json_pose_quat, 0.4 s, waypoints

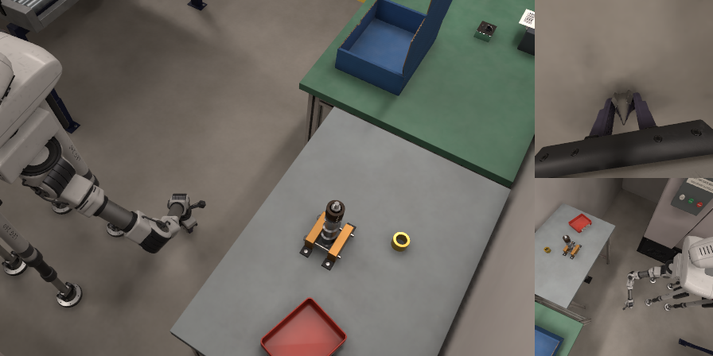R 399 290 16, -1 0 -100, 92 -38 -1, 31. Base. Camera 1117 -409 1932, -23 47 -85, 90 43 0
{"arm": {"position": [0.399, 0.290, 0.016], "rotation": [0.002, -0.832, -0.555, 0.005], "gripper": 0.031}, "base": [0.000, 0.000, 0.000]}

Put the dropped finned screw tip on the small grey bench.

{"arm": {"position": [0.399, 0.290, 0.026], "gripper": 0.000}}
